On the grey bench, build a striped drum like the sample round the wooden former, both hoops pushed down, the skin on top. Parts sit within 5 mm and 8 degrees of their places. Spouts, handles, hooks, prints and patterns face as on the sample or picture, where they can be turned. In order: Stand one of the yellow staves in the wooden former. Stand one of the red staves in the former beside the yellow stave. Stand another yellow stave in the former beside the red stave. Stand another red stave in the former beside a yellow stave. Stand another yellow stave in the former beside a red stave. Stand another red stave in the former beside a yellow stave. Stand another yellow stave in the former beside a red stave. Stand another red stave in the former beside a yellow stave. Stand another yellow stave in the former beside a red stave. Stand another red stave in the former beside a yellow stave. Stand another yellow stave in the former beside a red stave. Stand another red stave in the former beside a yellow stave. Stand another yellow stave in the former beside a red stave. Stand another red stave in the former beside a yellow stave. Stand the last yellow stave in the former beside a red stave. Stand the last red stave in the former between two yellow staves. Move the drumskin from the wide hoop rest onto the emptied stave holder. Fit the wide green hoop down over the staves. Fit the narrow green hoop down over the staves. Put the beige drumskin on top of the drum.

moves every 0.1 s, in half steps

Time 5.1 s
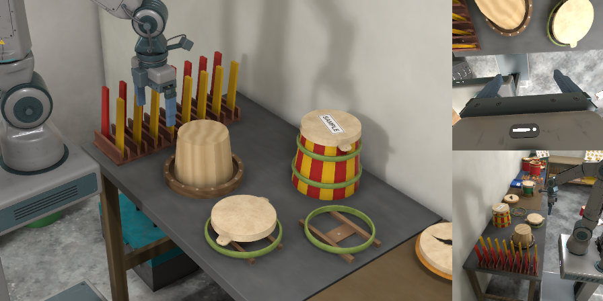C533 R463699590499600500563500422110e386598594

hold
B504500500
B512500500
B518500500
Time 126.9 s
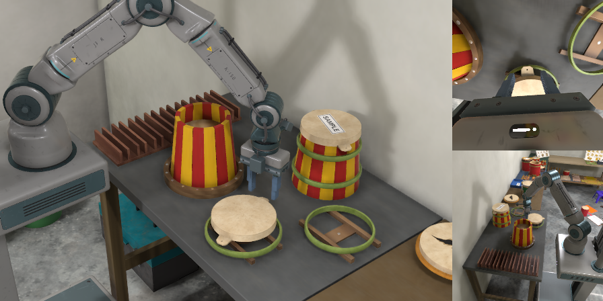C533 R526754587499600500583500444055e465633599

hold
hold
hold
R501518502
R503538503
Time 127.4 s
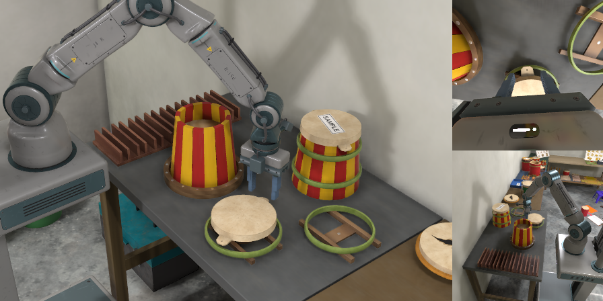C533 R527755588500600500583500444055e465634599

R503550503
R502544500500500500460
R500526500500500500460
R500510500500500500460
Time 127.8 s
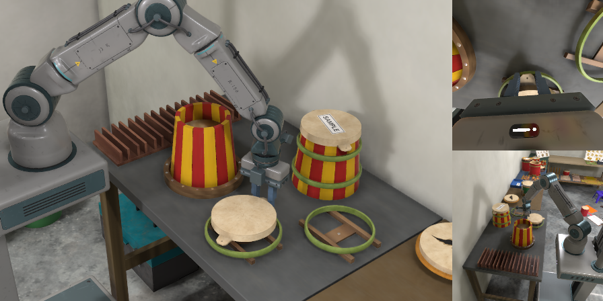C533 R527763588499600500583501444030e469639599

R500502500500500500490
R500498502500500500490
R500480502500500498490
R500454500
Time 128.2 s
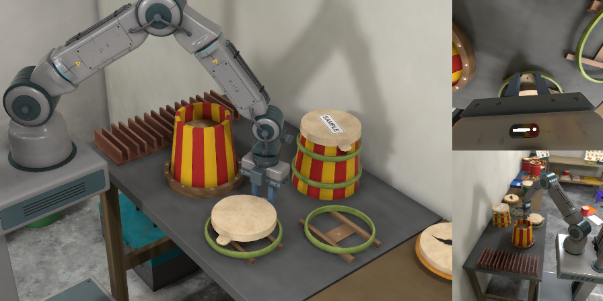C533 R527762588499600500583500444030e469638599

R498418501500502500500
R497392505500508502500
R492374523500520500500
R486372540502532499500
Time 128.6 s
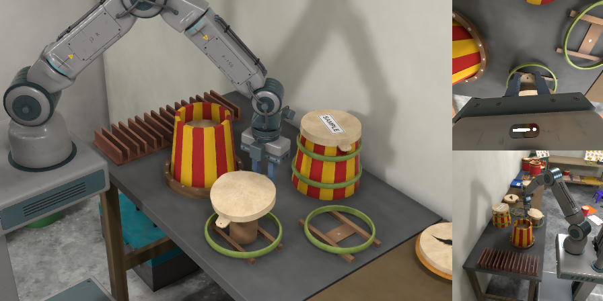C533 R526743590500600500579500439030e460627601

R478384565502544499500
R471398584502554499500
R465418603502558500500
R460434614502558499500
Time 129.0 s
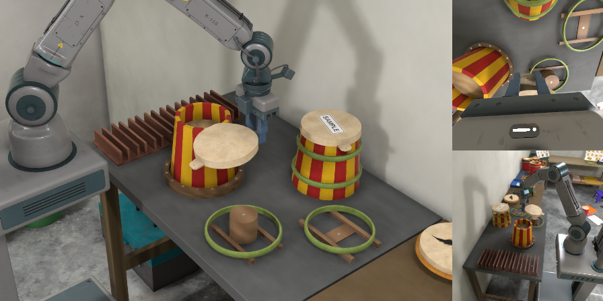C533 R521721605502600501553500415030e446616611

R458454622502558499500
R457466625500560498500
R456478629500560498500
R456486631500560498500e456492561
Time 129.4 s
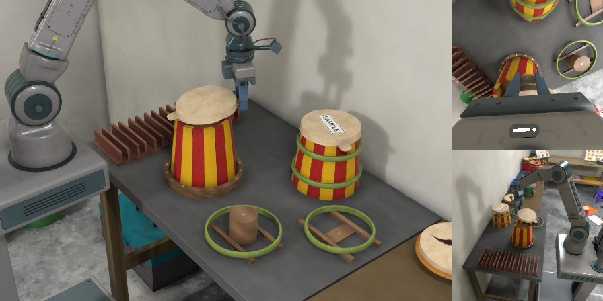C533 R513714630504600500515500401030e435611621

R456498629500560498500
R456506629500560498500
R457520627500560498500
R458534623500560498500
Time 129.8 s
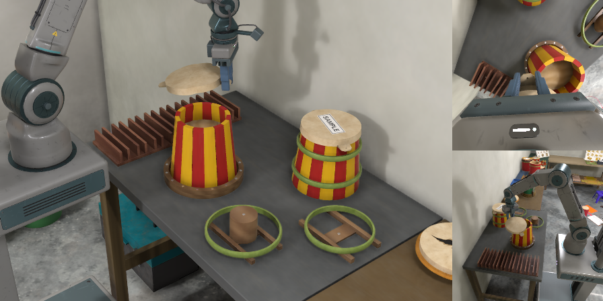C533 R504715656505600498473500404030e428612634

R459556618499560498500
R462574606499560498500
R468596589499558498500
R475610568499554498500
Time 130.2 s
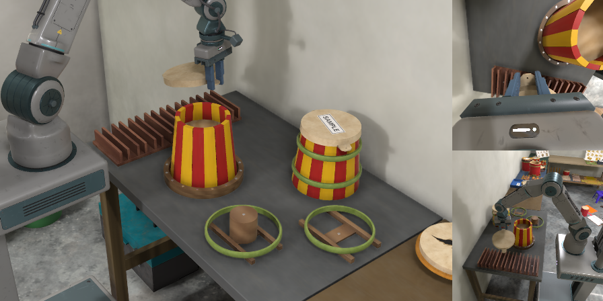C533 R496728678506600494437499423030e427620651

R483626545500544498500
R489628526500532498500
R495616511500516500500
R499596504500506500500
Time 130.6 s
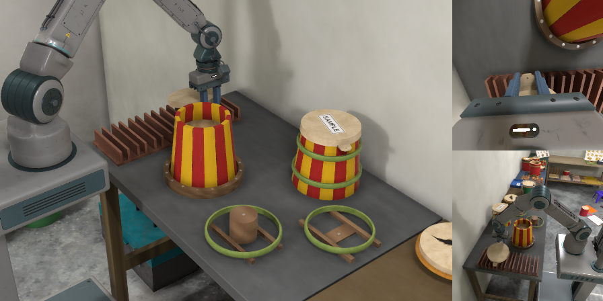C533 R494753684505600492420499440030e432634665

R500570500
R500550498
R500526500
hold
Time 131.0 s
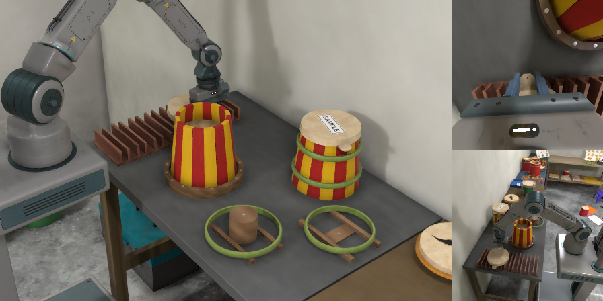C533 R494764684505600492420500440030e436640668

hold
R500502500500500500525
hold
hold
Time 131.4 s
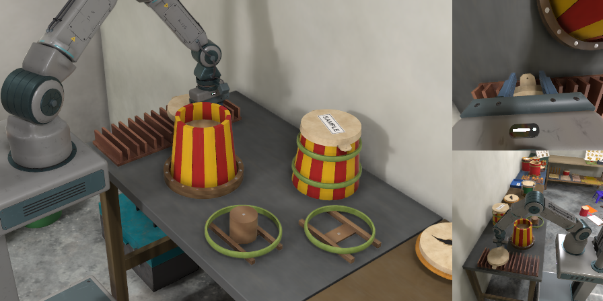C533 R494765684505600492420500440055e436640668

hold
R500494500
R500478500
R500454498500500500475
